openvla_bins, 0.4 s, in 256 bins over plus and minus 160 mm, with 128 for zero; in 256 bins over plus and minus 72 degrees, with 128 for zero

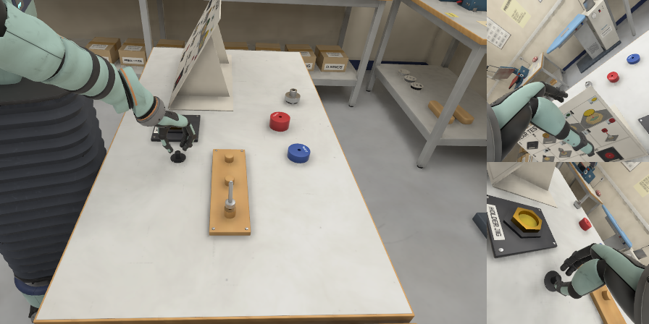R -158 -36 796, -5 77 64, 87 -28 41, 19, tips 13 24 104, 20 55 105, 5 56 105. L -141 -432 808, -5 77 64, -95 15 -26, 81, tips 13 10 103, 18 -89 104, 3 -90 105. Base. Camera 525, 5 -77 -64

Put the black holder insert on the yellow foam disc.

128 137 135 128 128 128 64 128 126 128 128 129 128 128 128 129 128 128 128 128 128 128 255 128 128 128 128 128 128 128 128 128 128 128 128
